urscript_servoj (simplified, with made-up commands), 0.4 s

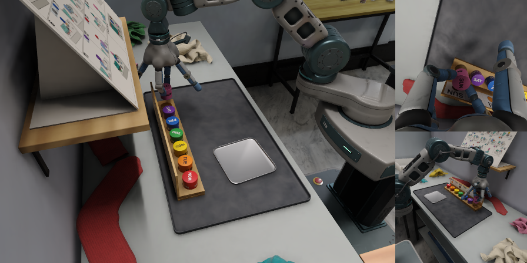R joints 47 -29 39 68 0 74 -84, 628 -265 105, -1 0 -100, 41 91 0, 33, tips 0 -26 156, 109 0 150, 0 26 157, -109 0 150. Torso joints 523. Base. Camera 747 526 650, -20 -70 -69, -96 28 -1
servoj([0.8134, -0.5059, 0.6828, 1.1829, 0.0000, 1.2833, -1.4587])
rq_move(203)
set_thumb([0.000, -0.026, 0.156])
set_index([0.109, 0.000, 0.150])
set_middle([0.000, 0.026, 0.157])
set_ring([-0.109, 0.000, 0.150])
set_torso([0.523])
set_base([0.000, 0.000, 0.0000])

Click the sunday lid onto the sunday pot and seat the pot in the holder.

servoj([0.8135, -0.5049, 0.7013, 1.1872, -0.0113, 1.2546, -1.4596])
rq_move(228)
set_thumb([0.000, -0.003, 0.144])
set_index([0.108, 0.000, 0.151])
set_middle([0.000, -0.011, 0.135])
set_ring([-0.108, 0.000, 0.151])
set_base([0.000, 0.000, -0.0001])
